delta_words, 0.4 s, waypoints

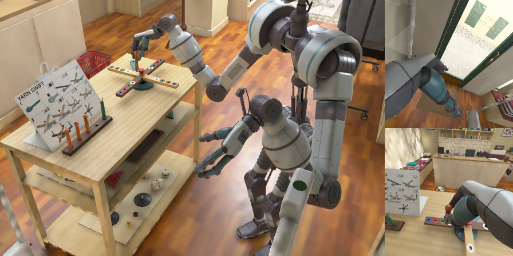R -289 935 1864, -30 88 -37, -80 -3 59, 1, tips 21 43 153, 24 73 154, 9 55 78. L 41 799 912, -82 57 12, 8 -10 99, 119, tips 21 14 152, 30 -130 154, 6 -130 154. Base. Camera 1182, 1 61 80, 100 -1 0

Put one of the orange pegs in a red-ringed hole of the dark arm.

R right 38 down 6 away 143 tipaway 1 cw 8 close 1t502514496i502486495m500500500 L right 0 tipaway 0t500500500i500500500m500500500 B500500500
